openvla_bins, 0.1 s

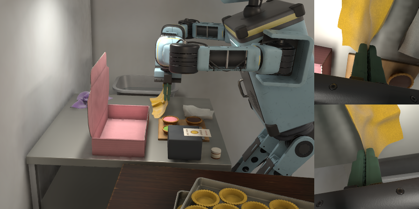R 44 -97 1692, -4 94 35, -100 -2 -4, 2. L 41 -30 1508, -3 94 34, 100 4 -2, 2. Base. Camera 580, 3 -94 -35

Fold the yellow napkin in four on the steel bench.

121 122 126 128 129 128 0 120 122 125 128 128 128 2 128 128 128
